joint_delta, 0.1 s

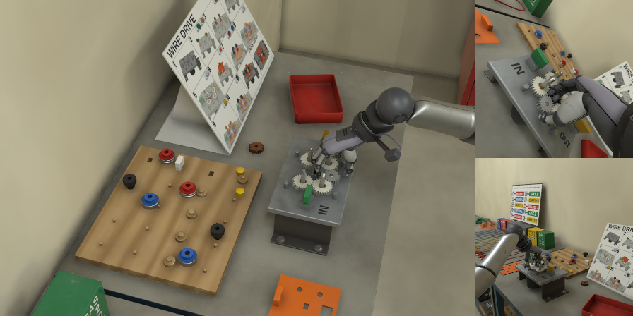R joints 129 130 72 135 -110 -80 19, 319 -397 109, 2 1 -100, 97 -23 1, 35, tips 12 14 105, 20 63 106, 5 60 104, -8 36 47. Torso joints 693. Base. Camera 672 505 1075, -12 -71 -70, -99 16 1

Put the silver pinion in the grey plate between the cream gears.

R515479534497528462507504t500500500i500499500m500508501r500500500 B500500500
